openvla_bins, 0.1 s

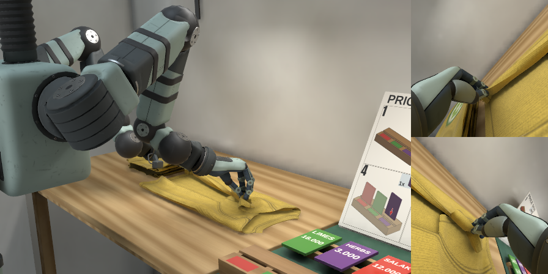R 84 127 1269, 39 86 33, 86 -47 19, 0, tips 11 36 105, 19 43 106, 3 45 106, -11 38 102. L -42 81 1535, 48 71 51, -64 68 -35, 0, tips 14 -34 104, 19 -43 106, 3 -39 106, -11 -38 102. Base. Camera 465, -5 -97 -23

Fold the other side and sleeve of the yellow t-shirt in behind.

127 130 127 129 131 128 0 128 128 128 128 128 128 128 128 128 128 128 128 128 129 128 129 128 128 0 128 128 128 128 128 128 128 128 128 128 128 128 128 128 128
